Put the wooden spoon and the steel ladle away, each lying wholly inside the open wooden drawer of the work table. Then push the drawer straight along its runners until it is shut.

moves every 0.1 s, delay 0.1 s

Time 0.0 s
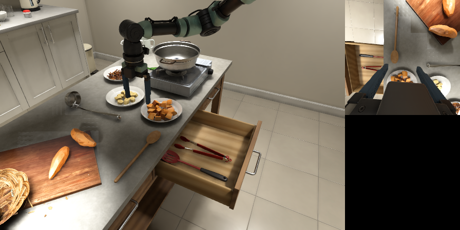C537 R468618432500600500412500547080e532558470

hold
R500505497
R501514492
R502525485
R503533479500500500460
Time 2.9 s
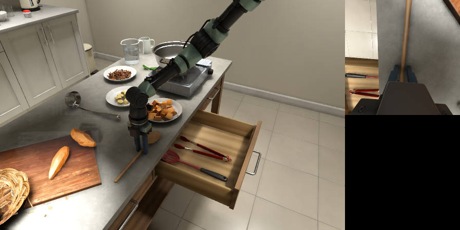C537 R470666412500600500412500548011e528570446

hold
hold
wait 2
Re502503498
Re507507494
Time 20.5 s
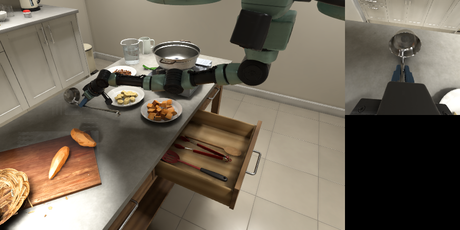C537 R389659486438572530543500590011e502608451

R500475500e500478501
R499477500e500479500
R500480500e500481500
R500480500e500480500
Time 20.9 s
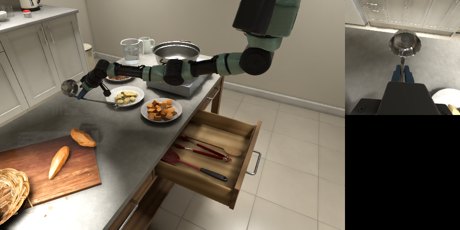C537 R389646486437572530543500590011e503596451

R500479500e500480500
R500480500e500481500
R500480500e500481500
R500481500e500481500
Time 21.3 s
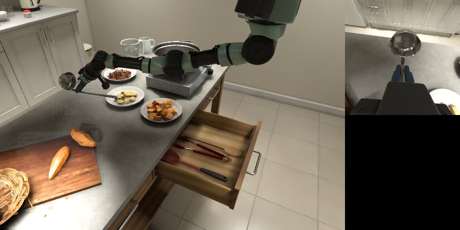C537 R389637486438572530543500590011e503588451

R500481500e500481500
R500481500e500481500
R500480500e500481500
R500480500e500481500
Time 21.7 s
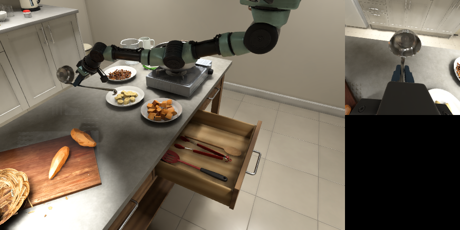C537 R389629486438572530543500590011e503579451

R500481500e500481500
R500481500e500481500
R500481500e500481500
R500480500e500481500
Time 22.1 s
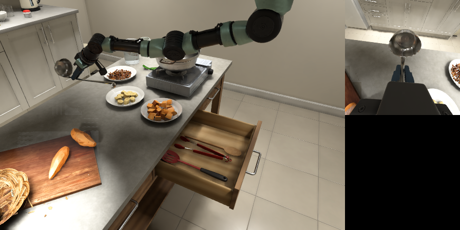C537 R389621486438572530543500590011e503573451

R500481500e500481500
R500483499e500481500
R500488500e500482499
R500494500e500490499
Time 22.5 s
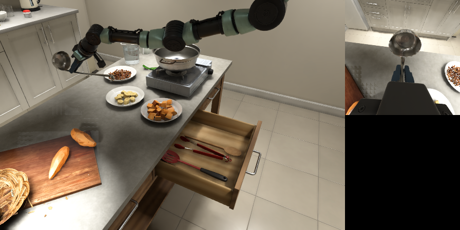C537 R389613486438572530543500590011e503564451

hold
hold
hold
hold
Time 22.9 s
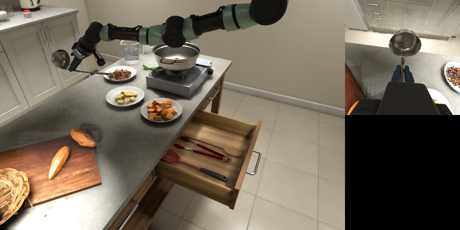C537 R389612485437572530543500590011e502561451

R511500500
R524502498499501499500
R537505497498501498500
R545506496499500497500
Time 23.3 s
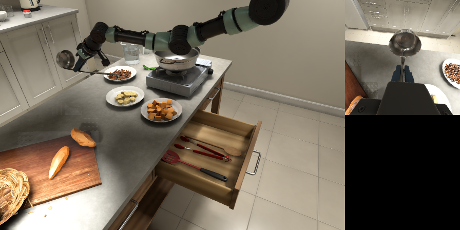C537 R398613485439573530544500590011e512574455

R550508495499500497500
R551508495498501496500
R552508495498501496500e537530499
R553509495498500496500
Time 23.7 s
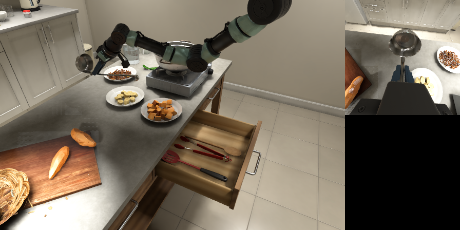C537 R421616482442577529545500590011e529591456

R553510495498500496500
R552510496498501496500
R552510496499501496500
R552510497499500496500
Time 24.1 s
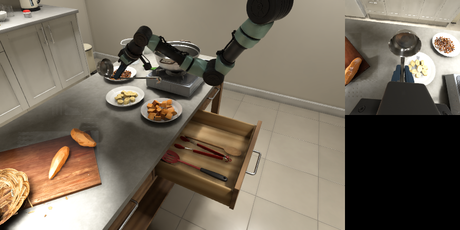C537 R444620480446580527545500589011e545602448

R552510497498500496500
R552510497498501496500
R552511496498501496500
R553512496498501496500
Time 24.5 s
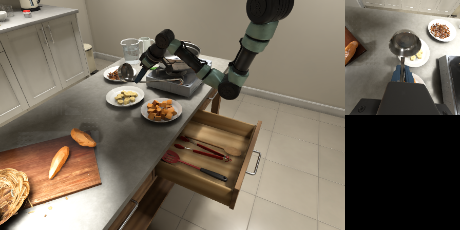C537 R467625478451583525545501589011e558608434

R553512497499500496500
R552511498499500496500
R552512498498501496500e517498459
R552513497498501496500e514495459
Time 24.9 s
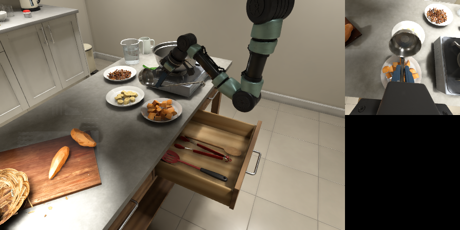C537 R490630477455586523546500589011e567609416

R552513497498500496500e513493462
R552513497499500496500e511492466
R552514498499501496500e510491469
R551515498498501496500e508490473
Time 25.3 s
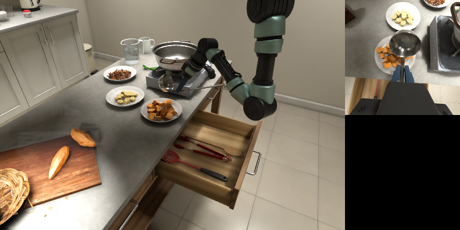C537 R513635476460589521547500588011e572606400

R551515498498500496500e506490477
R551516498498500496500e504491479
R550518497498501497500
R549519497498501497500e511493487
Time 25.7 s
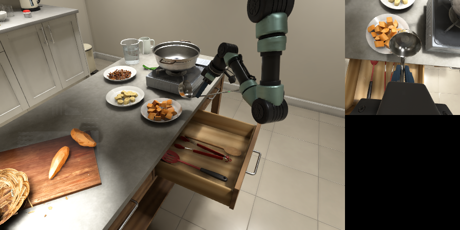C537 R535643475464591519547501588011e574601391

R546519497499500496500e513494491
R541519497499500496500e507495492
R532516497e502497495
R521510498499501498500e500498497
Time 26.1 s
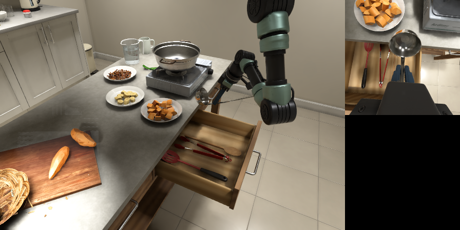C537 R553651473468593517547500588011e578599387

R510505499
hold
hold
R500500500
R500501500
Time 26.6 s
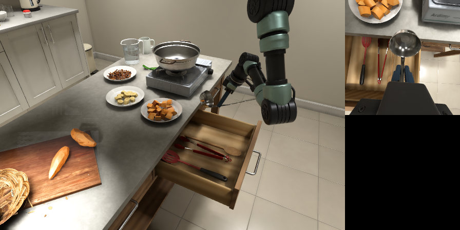C537 R556652473469594517548500588011e578599387

R502509499
R504519497500499499500
R505530497500499498500
R505538497499500498500e499501501
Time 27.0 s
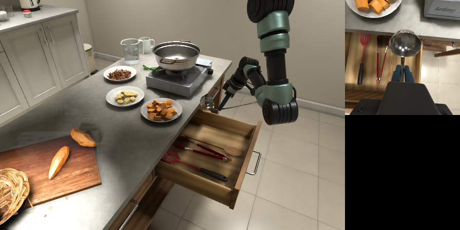C537 R557658472470594516547500588011e578599387

R502542498499500498500e497503505
R499542501499500497500e498505509
R492541504e497507513
R485539507e496509515
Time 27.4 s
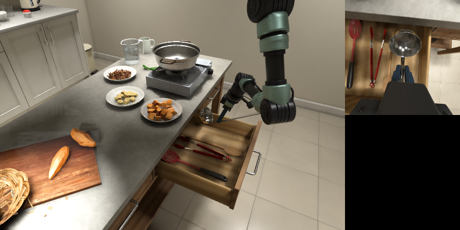C537 R556680472473595514547500588011e577601390

R479534511502500503500e495509516
R474528514504500507500e495507516
R474522513506500512500e497505512
R478517511508500515500
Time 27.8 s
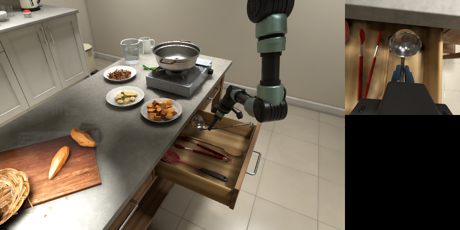C537 R546693478464591519547500588011e575604397

R485513509508500515500
R490511506508500515500
R494511503507500513500
R498510502506501511500
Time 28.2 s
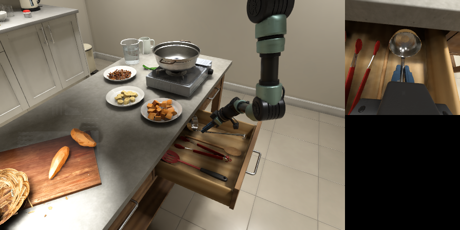C537 R540698481446580528546500589011e576605400

R499509501505500508500
R500508500503500505515
R500505500
hold
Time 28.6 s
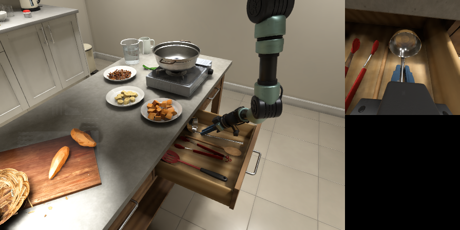C537 R540703481438572533547500588025e576606404

hold
hold
hold
R500489499
R502477498
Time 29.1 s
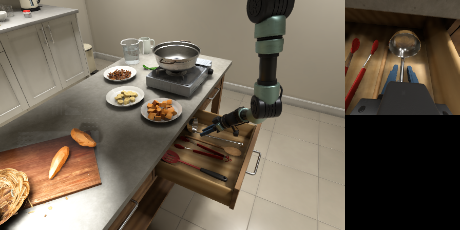C537 R540702481439572533547500588026e576606403

R508470491499500498500e504490474
R516467482498500495500e505486467
R523469474497500494500e508482465
R528473469497500494500e508480466
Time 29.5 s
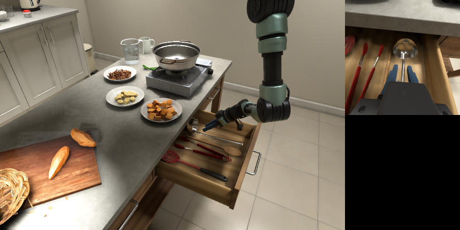C537 R544690477442575532547499588026e578602393

R531476467497500494500e507478468
R533478466496500494500e507477470
R534480466496500494500e506476472
R534481466497500494500e505475474
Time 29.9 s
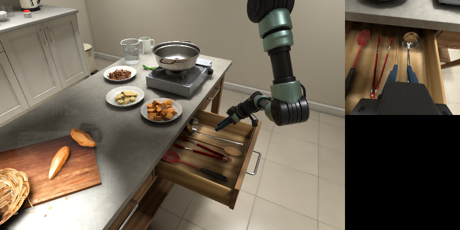C537 R559678461450582527547500588026e582590375

R534483465497500494500e505474475
R534484465496500494500e504474478
R535485465496500494500e503474480
R536488465497500494500e503474482
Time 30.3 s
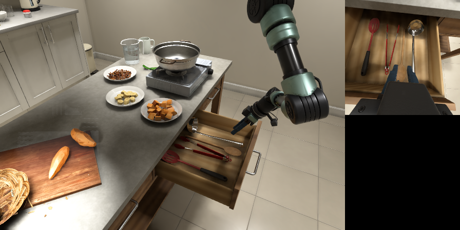C537 R574670445458588522547500588026e583578365

R536493465497500494500e494480485
R536499464496500494500e487488490
R533511464496500494500e490493494
R529522467497500493500e489501499
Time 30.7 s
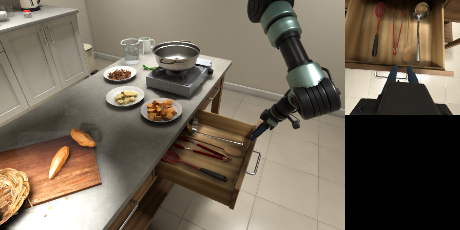C537 R590668429467593518547500588026e580571360

R522533472497500493500e485512505
R515541477496500493500e490517509
R509544483496500494500e496518511
R505541488497500494500e503515511
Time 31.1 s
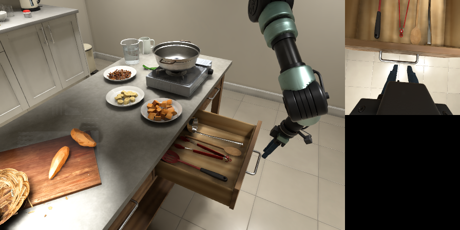C537 R598681418475596514547500588026e576575362

R503531492498500495500
R502520495498500497500
R501510498
hold
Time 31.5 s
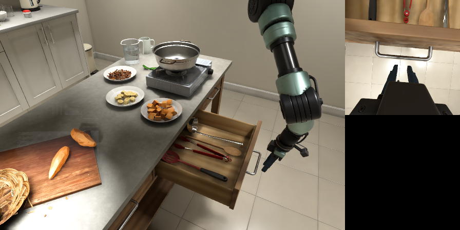C537 R600696414481598510547500588026e577581366

hold
hold
R494499503
R487499506
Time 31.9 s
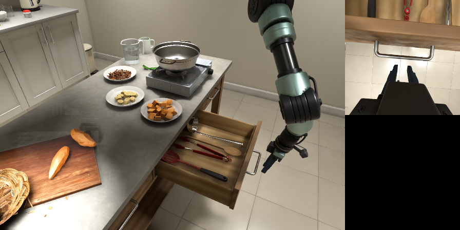C537 R598696415481598510547500588026e577581366

R484500508
R483500510501499500500e490502500
R476500513502499501500e488503501
R463500520502500504500e488505503
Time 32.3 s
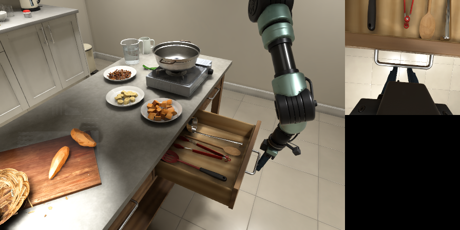C537 R591696419481598511546499589026e573582366

R456500524502501506500e496504503
R453500525503500506500e504503503
R452500526504500506500e509503504
R452500526503500506500e511506506
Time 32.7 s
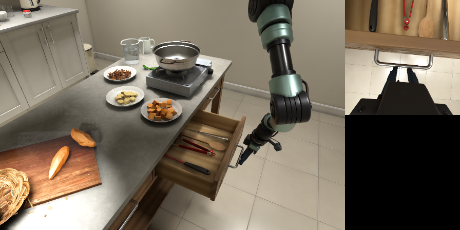C537 R572696428474596514546499589026e574583367

R451500527503501507500e510509508
R451500527504501507500e509510511
R451500526504500506500e504512513
R451499526503500506500e503514515
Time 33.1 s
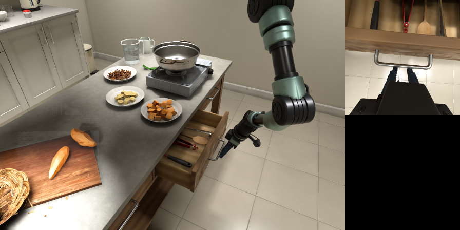C537 R555697438467593518547499588026e577586370

R451499526503500506500
R451499526503500506500e498516518
R453499525503501506500e499515519
R456498523503501506500e494514518
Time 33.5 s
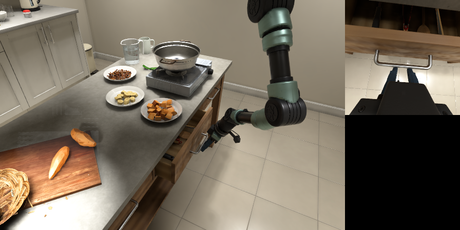C537 R532697450460589522547499588026e576594379

R463498520502500504500e492512516
R470498516e498511516
R479498511
R485498508
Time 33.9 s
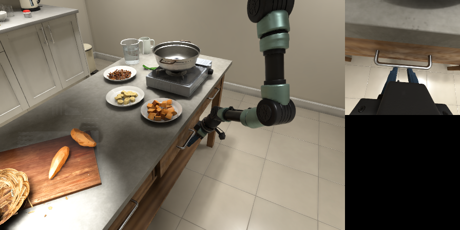C537 R521697456457587524547499588026e574598385

R489498506
R491498505
R493498504
R493498504
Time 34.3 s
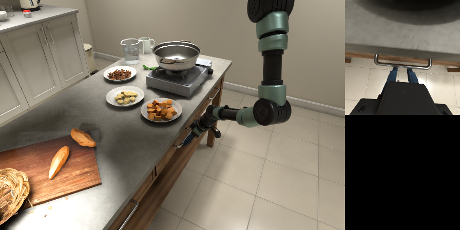C537 R517697458457587524547499588026e573599387

R494498503
R494498503
hold
hold
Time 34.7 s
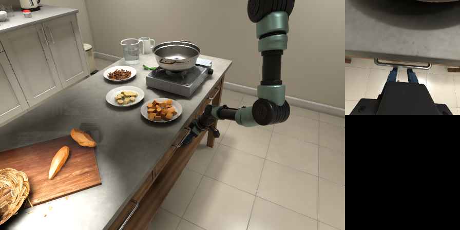C537 R516697459458588523547499588025e572600388

R505495497
R517491491500501502540
R531484484500500501540
R537476480500500500540
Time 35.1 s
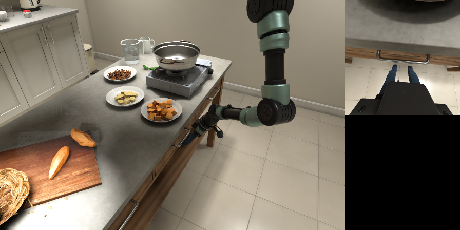C537 R523693455456587524547499588044e578596383

R537472481500500500536
R533471483e521474476
R525477487
R517485491
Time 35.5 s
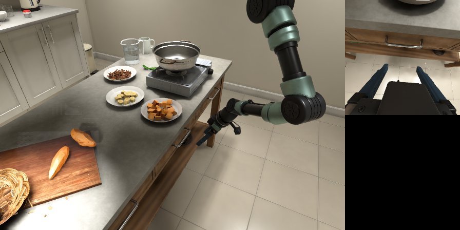C537 R537681448456587524547499588080e587585373

R509493495
hold
hold
hold
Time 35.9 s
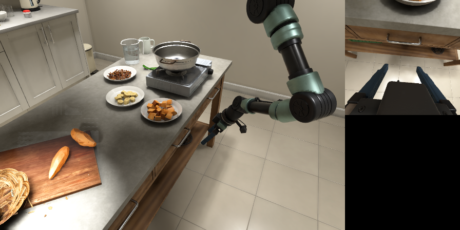C537 R539679446456587524547499588080e589583371

hold
hold
hold
hold
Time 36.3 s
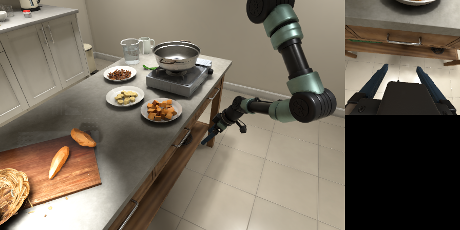C537 R539679446456587524547499588080e589583371

hold
hold
hold
hold
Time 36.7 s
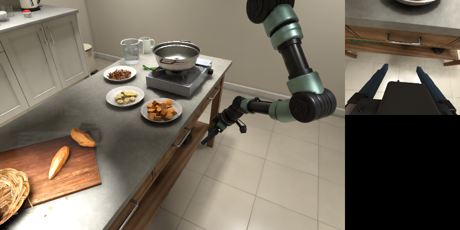C537 R539679446456587524547499588080e589583371

done
